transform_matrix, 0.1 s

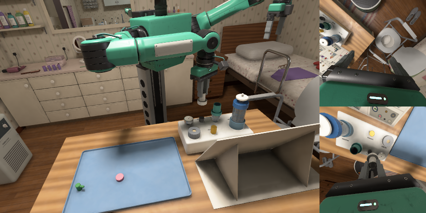R 534 -187 240, -1 0 -100, 0 -100 0, 22. L 597 212 414, 0 0 -100, 0 100 0, 110. Base. Camera 928 -697 579, -69 49 -53, 62 78 -8
right matrix: 1.000 0.004 -0.009 0.534 0.004 -1.000 -0.002 -0.187 -0.009 0.002 -1.000 0.240; gripper: 0.022
left matrix: -1.000 0.000 -0.002 0.597 0.000 1.000 0.001 0.212 0.002 0.001 -1.000 0.414; gripper: 0.110
base: 0.000 0.000 0.000

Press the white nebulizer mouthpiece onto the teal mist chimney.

right matrix: 0.990 0.144 -0.001 0.558 0.144 -0.990 -0.001 -0.139 -0.001 0.001 -1.000 0.248; gripper: 0.011
left matrix: -1.000 0.000 0.000 0.597 0.000 1.000 0.000 0.213 0.000 0.000 -1.000 0.414
